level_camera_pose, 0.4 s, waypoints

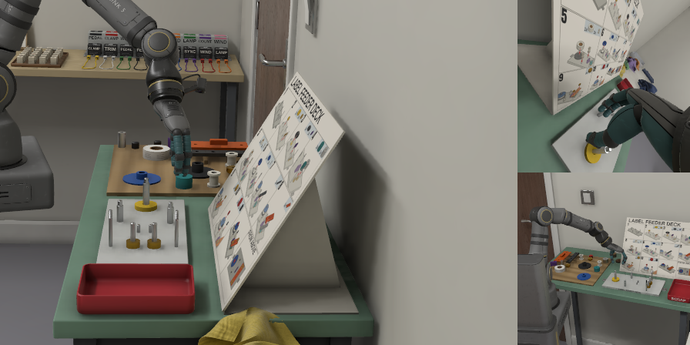R -123 447 1476, 0 100 -1, 30 0 -95, 39, tips 13 14 105, 20 65 106, 5 65 105. Base. Camera 541, 1 29 96, 100 -5 0
R469612619500600499530500405039t500500500i500500500m500500500 B500500500

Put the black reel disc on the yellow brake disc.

R474617664499600500541501409039
